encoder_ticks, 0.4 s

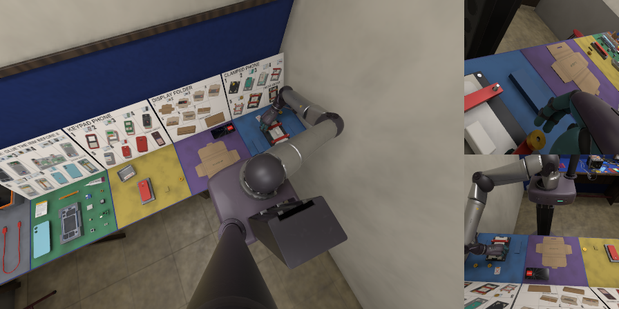R joints 76 102 66 65 121 -88 49, 391 -279 58, -1 3 -100, -41 91 3, 39, tips 15 20 124, 24 74 125, 6 73 125, -10 41 63, -22 40 57. Torso joints 875. Base. Camera -6 129 932, 33 -14 -93, -39 -92 0
2916,3206,2804,2783,3423,1050,2601,39,15,20,124,24,74,125,6,73,125,-10,41,63,-22,40,57,875,0,0,2048

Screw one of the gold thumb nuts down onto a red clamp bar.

2768,3151,2714,2841,3211,952,2172,38,15,20,124,24,74,125,6,73,125,-10,41,66,-22,40,59,875,0,0,2048
